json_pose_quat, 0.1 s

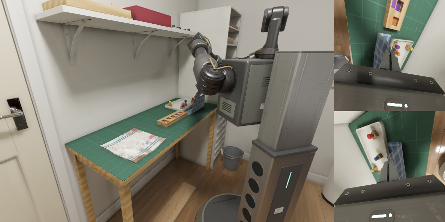R 704 -61 936, 41 38 -83, -62 -55 -56, 2. L 561 99 936, 42 37 -83, 62 55 56, 3. Base. Camera -571 608 1263, 91 -22 -34, -24 -97 0
{"right": {"position": [0.704, -0.061, 0.936], "rotation": [0.267, -0.873, 0.390, -0.117], "gripper": 0.002}, "left": {"position": [0.561, 0.099, 0.936], "rotation": [0.120, 0.391, 0.873, 0.266], "gripper": 0.003}, "base": [0.000, 0.000, 0.000]}

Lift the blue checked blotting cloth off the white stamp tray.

{"right": {"position": [0.686, -0.078, 0.915], "rotation": [0.259, -0.876, 0.391, -0.116], "gripper": 0.001}, "left": {"position": [0.542, 0.083, 0.915], "rotation": [0.118, 0.392, 0.875, 0.259], "gripper": 0.006}, "base": [0.000, 0.000, -0.001]}
